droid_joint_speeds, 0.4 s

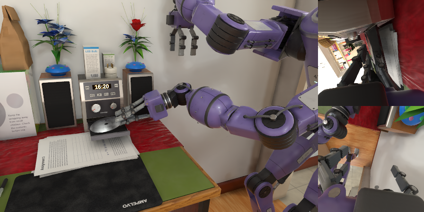R joints 125 2 77 119 78 115 83, 453 -367 291, 0 0 -100, 0 -100 0, 128. L joints 86 8 -59 73 -17 -67 -15, 735 -245 77, 92 -17 -36, -35 7 -93, 16. Torso joints 353. Camera 894 488 423, -36 -86 -37, -93 37 3

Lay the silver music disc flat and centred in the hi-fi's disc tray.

[0.00, 0.00, 0.00, 0.00, 0.00, 0.00, 0.00, 0.00, 0.19, -0.02, 0.23, -0.03, 0.78, -0.29, -0.46, 0.84, 0.000]
